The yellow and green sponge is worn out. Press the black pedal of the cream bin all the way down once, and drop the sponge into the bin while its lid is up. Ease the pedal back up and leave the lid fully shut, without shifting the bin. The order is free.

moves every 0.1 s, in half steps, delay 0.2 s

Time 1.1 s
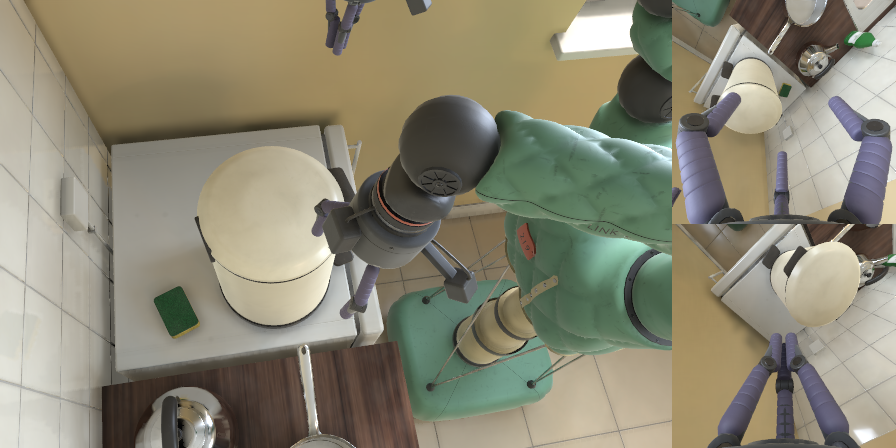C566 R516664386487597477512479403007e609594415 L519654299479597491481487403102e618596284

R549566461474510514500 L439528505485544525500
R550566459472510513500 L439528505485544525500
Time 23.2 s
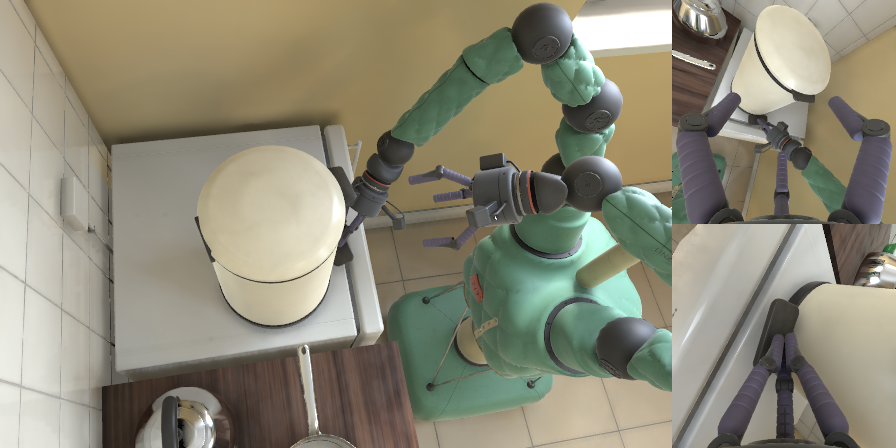C566 R529795363461571441507439421005e604684419 L553699340418557506449423539102e664667275

R500492500
R506486502
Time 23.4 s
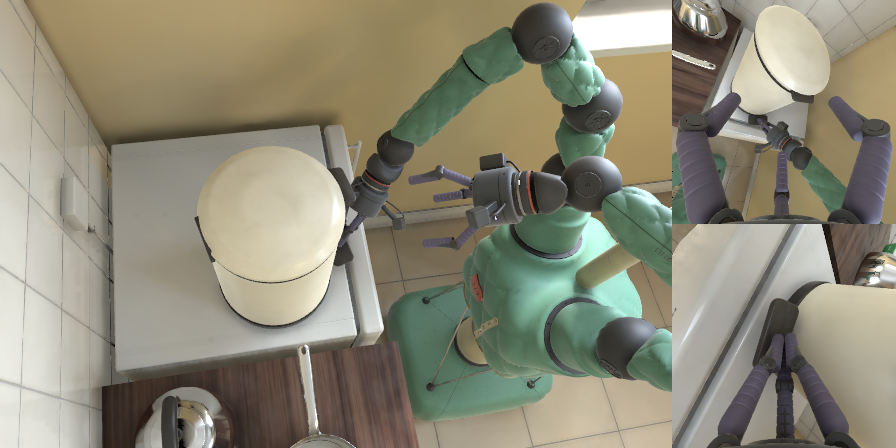C566 R528795363461571441507439421006e604684418 L553699340418557506449423539102e664667275

R513474505500500500540
R524458510500500500540
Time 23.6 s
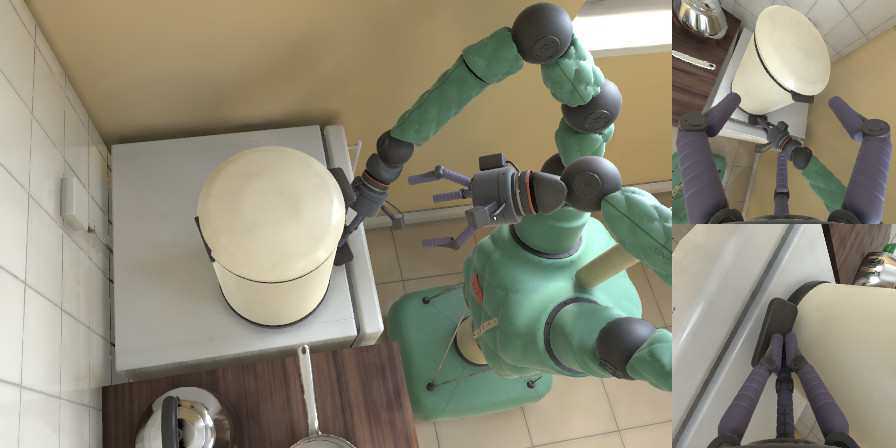C566 R528794363461571441507439421006e604684418 L552699340418558506449423539102e664667275

R535442515500500500540
R547430518500500500540
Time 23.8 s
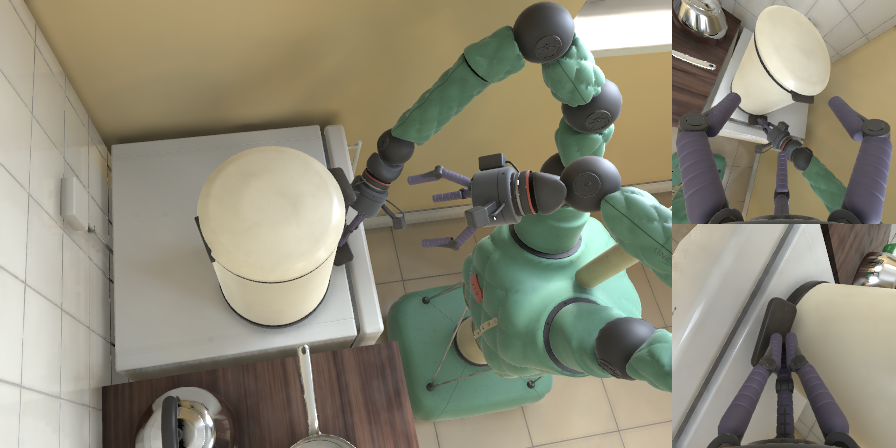C566 R529793363461571441507439421007e605683419 L552699340418558506449423539102e664667275

R554420522500500500540
R556422525500500500540
